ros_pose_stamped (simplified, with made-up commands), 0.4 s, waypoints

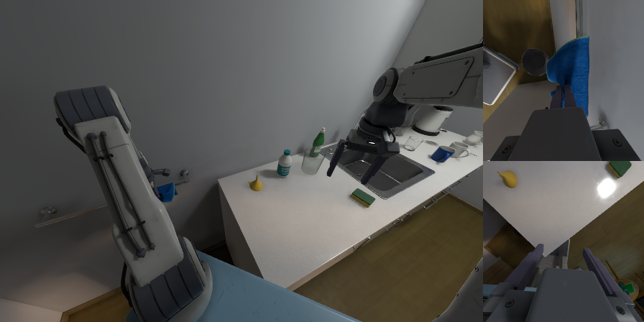R 660 -142 394, 0 0 -100, 0 -100 0, 80. L 548 567 126, 14 15 -98, 70 69 20, 4. Camera 240 30 729, 72 27 -64, 35 -94 0
right_pose: {position: {x: 0.6597, y: -0.1417, z: 0.3943}, orientation: {x: 1.000, y: 0.000, z: 0.000, w: 0.000}}
right_gripper: {position: 0.0800}
left_pose: {position: {x: 0.5478, y: 0.5671, z: 0.1257}, orientation: {x: 0.383, y: 0.918, z: 0.096, w: 0.039}}
left_gripper: {position: 0.0040}

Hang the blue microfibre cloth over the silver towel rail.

right_pose: {position: {x: 0.6595, y: -0.1418, z: 0.3943}, orientation: {x: 1.000, y: 0.000, z: 0.000, w: 0.000}}
left_pose: {position: {x: 0.5467, y: 0.5663, z: 0.1118}, orientation: {x: 0.383, y: 0.919, z: 0.082, w: 0.033}}
left_gripper: {position: 0.0053}
